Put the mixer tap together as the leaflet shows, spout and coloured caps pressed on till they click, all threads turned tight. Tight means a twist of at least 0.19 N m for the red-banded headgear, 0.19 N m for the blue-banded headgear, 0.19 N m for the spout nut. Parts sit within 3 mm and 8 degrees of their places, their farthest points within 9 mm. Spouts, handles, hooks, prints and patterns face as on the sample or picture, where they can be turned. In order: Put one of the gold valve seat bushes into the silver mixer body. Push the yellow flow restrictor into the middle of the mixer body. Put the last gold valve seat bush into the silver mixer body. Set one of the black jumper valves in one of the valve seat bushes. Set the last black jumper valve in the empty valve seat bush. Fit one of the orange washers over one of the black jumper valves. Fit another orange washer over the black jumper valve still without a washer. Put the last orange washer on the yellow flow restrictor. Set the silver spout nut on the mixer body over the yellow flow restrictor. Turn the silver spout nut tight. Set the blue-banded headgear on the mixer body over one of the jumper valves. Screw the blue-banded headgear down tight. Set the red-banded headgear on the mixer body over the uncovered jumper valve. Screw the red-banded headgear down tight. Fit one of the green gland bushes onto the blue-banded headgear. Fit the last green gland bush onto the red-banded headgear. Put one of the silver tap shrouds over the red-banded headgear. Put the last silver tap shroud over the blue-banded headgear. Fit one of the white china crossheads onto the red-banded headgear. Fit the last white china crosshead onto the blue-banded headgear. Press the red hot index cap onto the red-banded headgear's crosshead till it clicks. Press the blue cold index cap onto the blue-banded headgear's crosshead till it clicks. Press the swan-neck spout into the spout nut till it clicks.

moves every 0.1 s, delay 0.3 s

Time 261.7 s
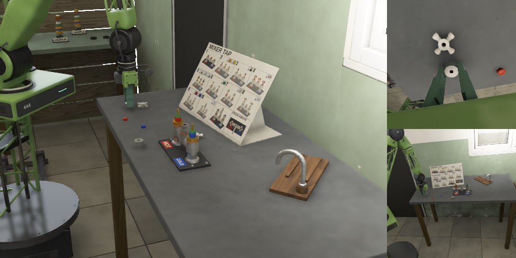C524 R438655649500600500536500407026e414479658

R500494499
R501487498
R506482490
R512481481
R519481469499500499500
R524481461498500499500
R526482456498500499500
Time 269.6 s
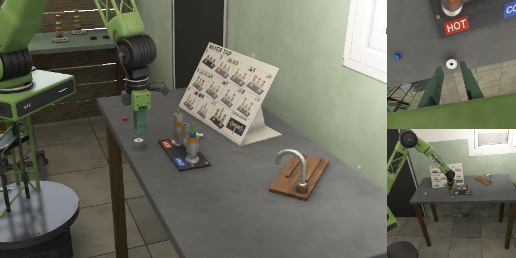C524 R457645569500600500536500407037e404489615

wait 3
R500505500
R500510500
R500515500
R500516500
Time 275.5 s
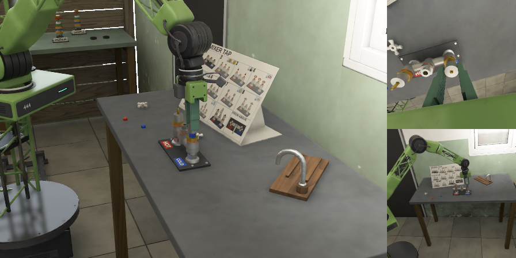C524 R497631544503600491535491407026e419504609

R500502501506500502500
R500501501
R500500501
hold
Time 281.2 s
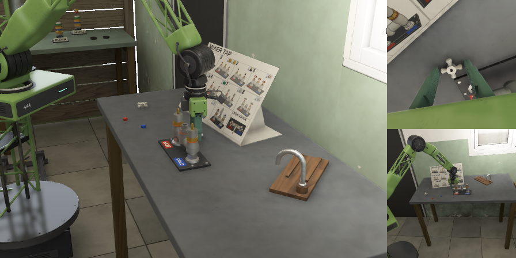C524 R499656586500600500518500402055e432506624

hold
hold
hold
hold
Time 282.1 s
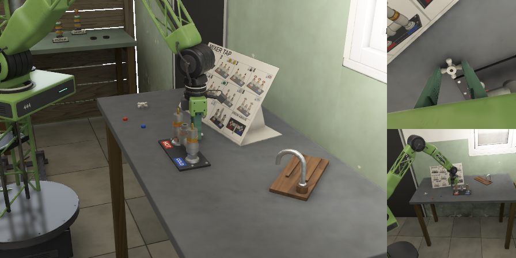C524 R499655586500600500518500402044e432506624

R496452496500498500500
R491453490500496500500
R485457484500494500500
R480466480500493500500
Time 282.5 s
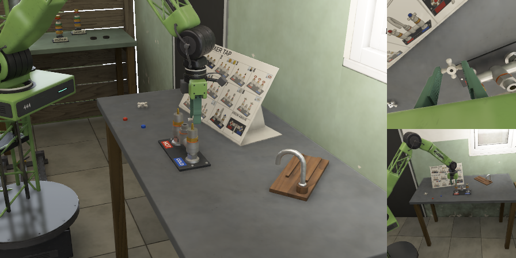C524 R498640586500600500519500402044e426499628

R478477477500492500500
R480488479500493501500
R484498483500494501500
R491505490500496500500
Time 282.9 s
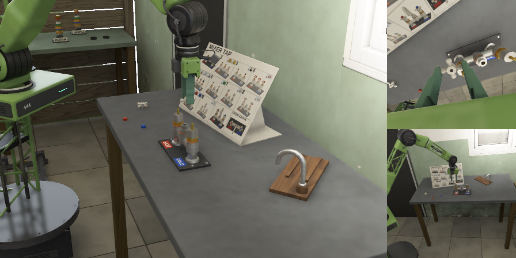C524 R491623579501600500528500404044e415490629

R495508495
R498508499
R499505500
hold
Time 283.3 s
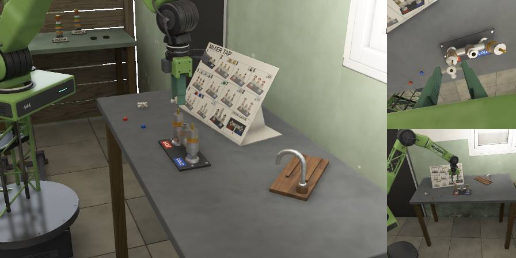C524 R486622573500600500535500406044e411488625

hold
hold
hold
hold
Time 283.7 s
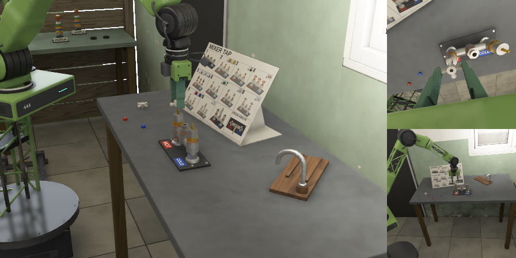C524 R485624572500600500535500406044e411489624

R501503500
R501507499
R501509499
R500509500
R500510500
R500514500
R500516500
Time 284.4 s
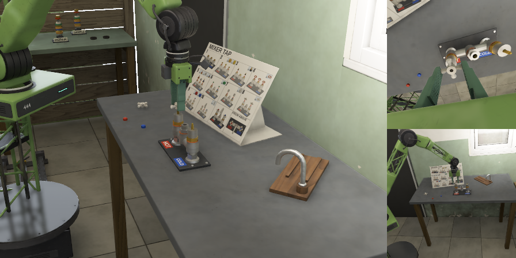C524 R486627572500600500535500406044e412490624

R500514500
R500511500
R500512500
hold
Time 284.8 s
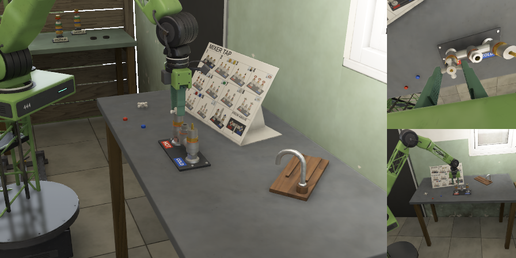C524 R486631572500600500535500406044e414492622

hold
hold
R500507500
R500504500
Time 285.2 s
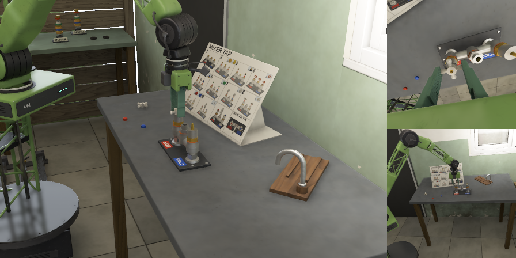C524 R486631572500600500535500406044e414492622

R500501500
R500498500
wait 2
R500499500
R500500500500500500510
R500500500500500500507
hold
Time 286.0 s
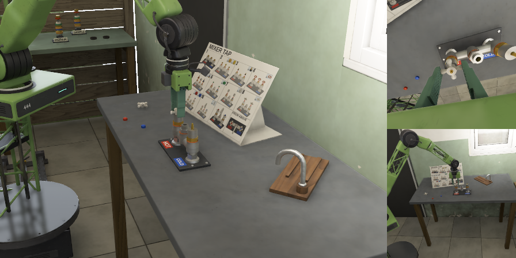C524 R486631572500600500535500406044e414492622

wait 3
R500495500
R500488500
R500478501
R499473504500499500504
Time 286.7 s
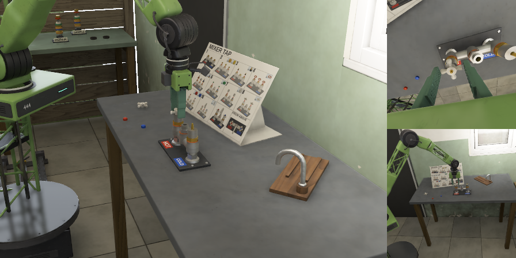C524 R486631572500600500535500406051e414492622

R495476511500498500500
R491486520500496500500
R486499531500494500500
R483510539500492500500
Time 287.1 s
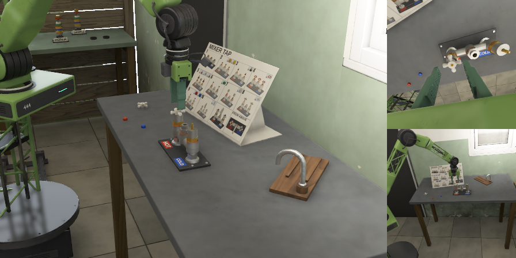C524 R485623573500600500536500407052e411488625

R481515544500491500500
R480517546500491501500
R480517547500491501500
R480517546501491500500
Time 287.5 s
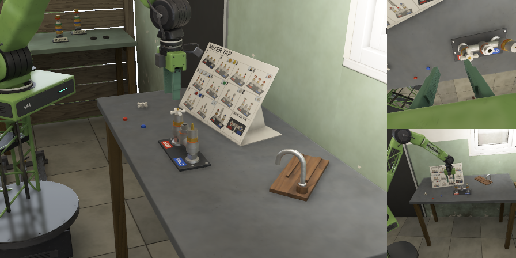C524 R480621585500600500543499410055e407482633

R480517546501491500500
R480516546500491500500
R481517547500491500500
R480517546501491500500
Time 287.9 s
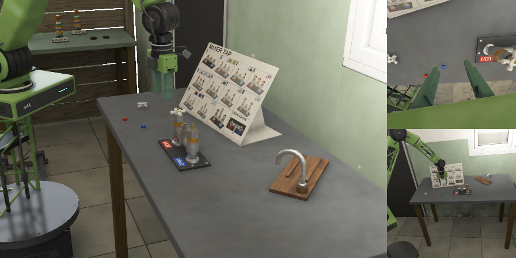C524 R472629605500600500555500417055e405478642

R480517546501491501500
R480517546500491501500
R481516544500491500500
R482515541501492500500
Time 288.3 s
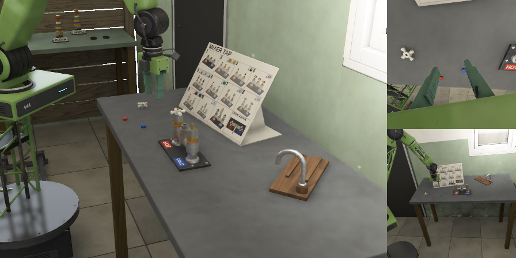C524 R463636625501600500566499425055e405476650

R484513535501493500500
R488511529500494500500
R491507521500496500500
R494504514
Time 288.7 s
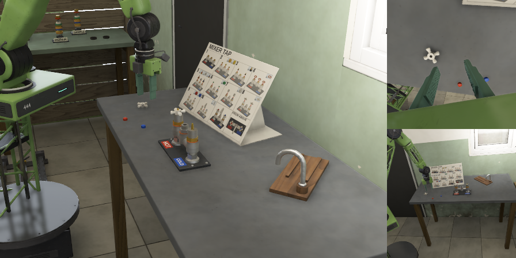C524 R455643643500600500575499434055e408475659

R496503507501499501500
R498502504
R500501501500499500500
hold
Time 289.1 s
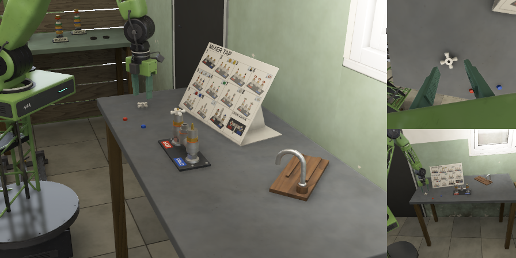C524 R450646653500600499579499439055e410475664

hold
R500500500
hold
hold
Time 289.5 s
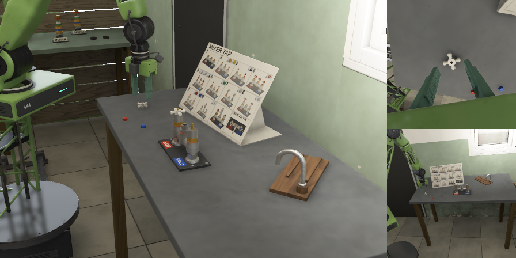C524 R450647654500600500580500440055e410475665

hold
R500505500
R501510500
R501515500
R500516500500499500500
R500515500
R500511500
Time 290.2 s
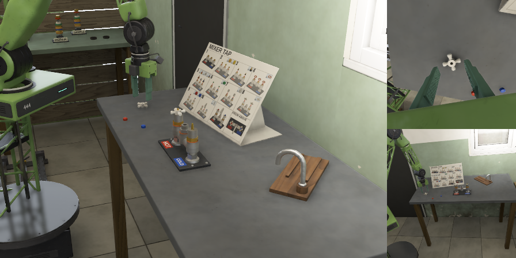C524 R450649654500600500580500440055e412477664

R500507500
R500504500
hold
hold
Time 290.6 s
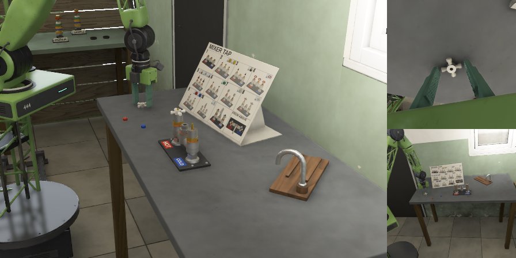C524 R450655654500600500580500440055e418481663

R499500500500500500479
hold
hold
hold
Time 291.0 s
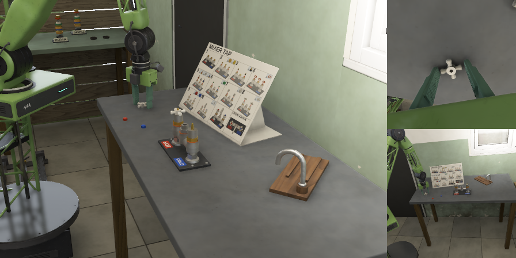C524 R450656654500600500580500440055e419482662

hold
hold
hold
hold
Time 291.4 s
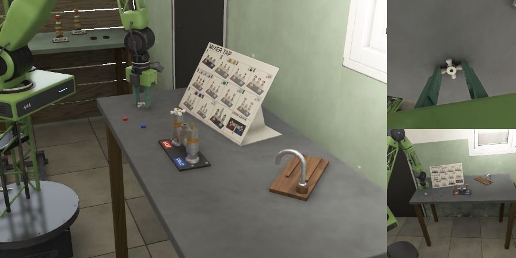C524 R450656654500600500580500440044e419482662

R500494500
R501487499
R503477494500501500500
R506471486500502500500
R511472473500504500500
R516478461500506500500
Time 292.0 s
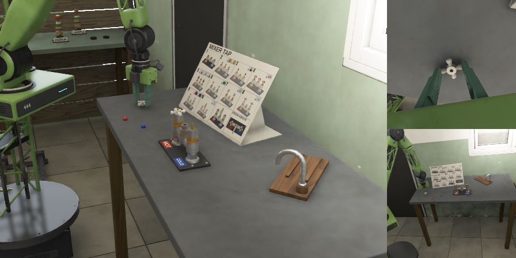C524 R450655654500600500580500440044e417480663

R520484454500507500500
R520485452500507500500
R520486452500507500500
R520486451500507500500
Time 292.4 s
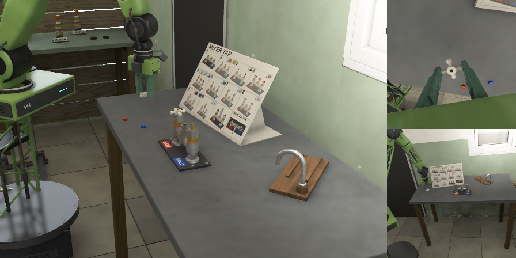C524 R455643643500600500577500436044e408475659

R520486452499507500500
R521486452499507500500
R520486452499507500500
R520486451500507499500
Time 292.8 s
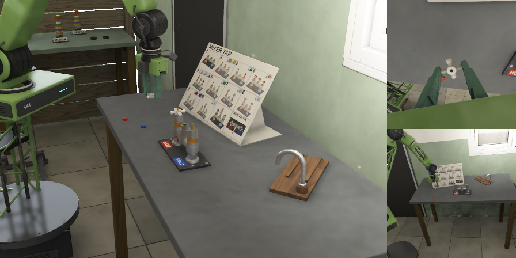C524 R463636623500600501570501428044e406476649

R520486451500507499500
R520486452499507500500
R521487452499507500500
R521486452499507500500
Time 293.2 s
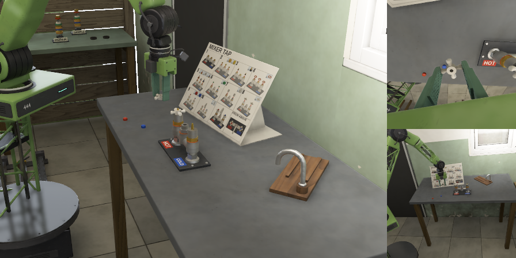C524 R472630602500600501562501421044e406479639

R520486451500507500500
R520486452500507500500
R520486452499507499500
R520487453499507499500
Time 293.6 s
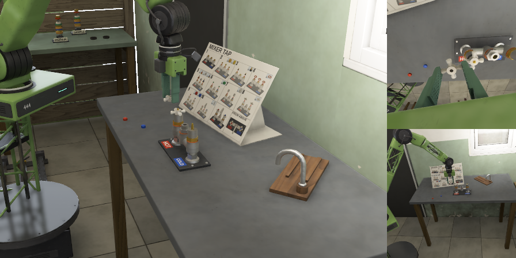C524 R481624581500600500553500415044e409485629

R519488454500507500500
R518494457500507500500
R514505467499505500500
R510514476499503499500
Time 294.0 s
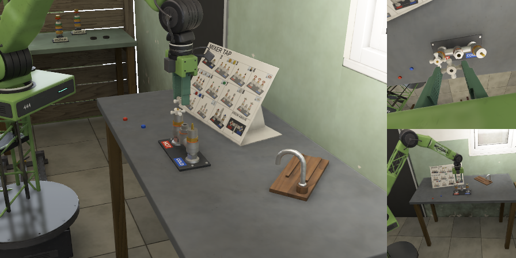C524 R489618561500600500544500410044e412492619

R506518486500502499500
R503516494500501500500
R501511499
R500507500
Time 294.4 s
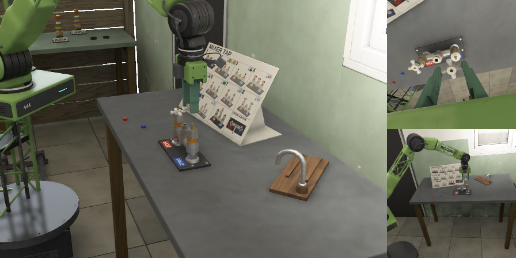C524 R496619546500600500537500407044e417501610

hold
R500501501
hold
hold
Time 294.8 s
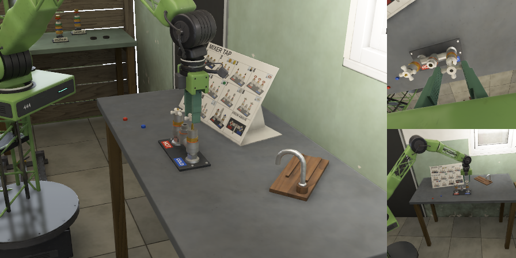C524 R496624544500600500536500407044e418504608

hold
R500503499
R501506499
R501509499
R500509500
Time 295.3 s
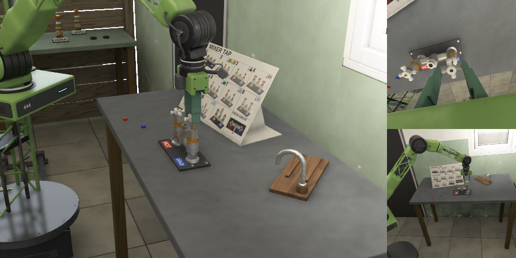C524 R496624544500600500536500407044e419504608

R499510500
R500514500
R500516500
R500515500
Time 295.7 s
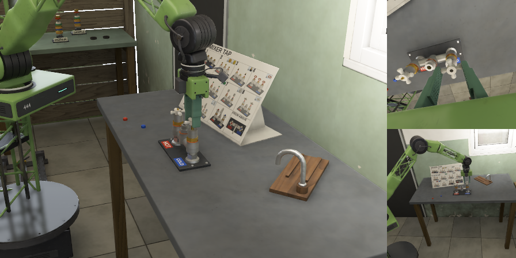C524 R497627544500600500536500407044e419505607

R500511500
R500511500
hold
hold
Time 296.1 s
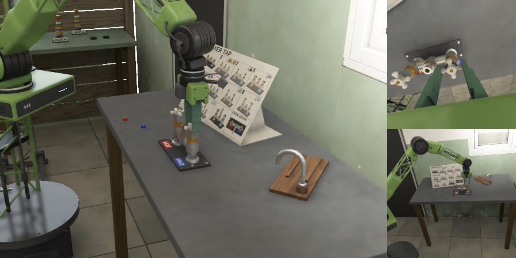C524 R496631544500600500536500407044e420507606

R500508500
R500505500
R500501500
R500498500
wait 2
R500499500
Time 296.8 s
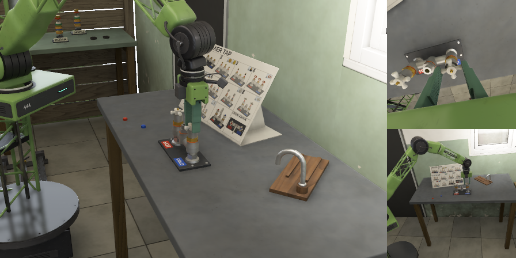C524 R496631544500600500536500407044e420507606

R500500500500500500510
R500500500500500500507
hold
hold
hold
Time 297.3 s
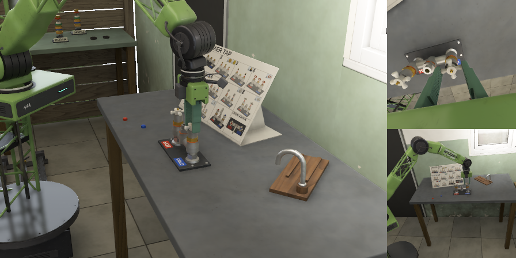C524 R496631544500600500536500407047e420507606

hold
R500494500
R500487500500500500475
R498480502
R495480506
R488487516
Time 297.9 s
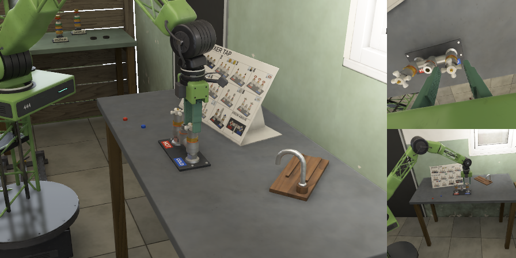C524 R496629544500600500536500407051e420506607

R481496526
R474502536
R469504542
R467505545
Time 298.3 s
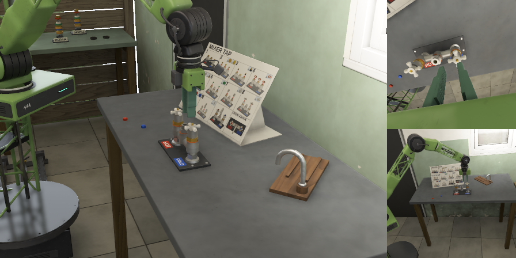C524 R493623549500600500536500407026e417501610

R466506544
R467506545
R467506545
R467506545
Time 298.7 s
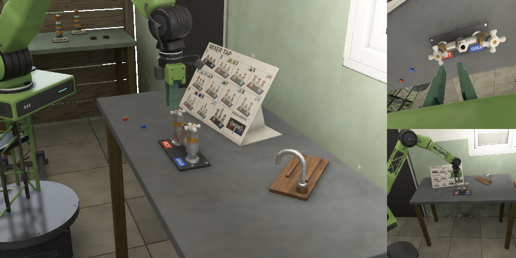C524 R480624567500600500536500407026e409490620

R466506544
R467505545
R467505545
R467506545
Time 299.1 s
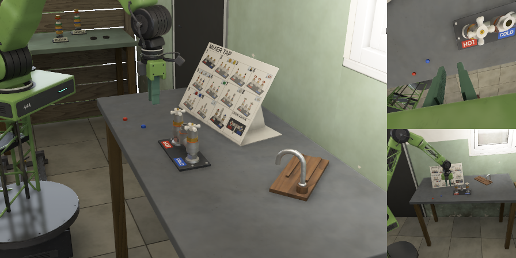C524 R465627586500600500536500407026e402480630

R467507544
R468514542
R471521539
R479529529
